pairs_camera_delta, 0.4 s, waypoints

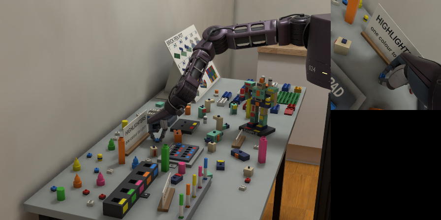R -30 102 1808, -1 94 34, -99 -6 14, 3, tips 13 27 104, 14 49 105, 5 37 58, -9 34 52, -17 33 47. Base. Camera 1519, 1 -94 -35

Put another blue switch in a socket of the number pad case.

position x=+26 y=-24 z=-35 rotation rx=-0.1 ry=+2.5 rz=+0.8 grip=-3 thumb thumb_x=+2 thumb_y=+14 thumb_z=-5 index index_x=+2 index_y=-13 index_z=-5 middle middle_x=+0 middle_y=+0 middle_z=-3 ring ring_x=+0 ring_y=+0 ring_z=-2 little little_x=+0 little_y=+0 little_z=-3 | base forward=+0 left=+0 turn_left=+0.0
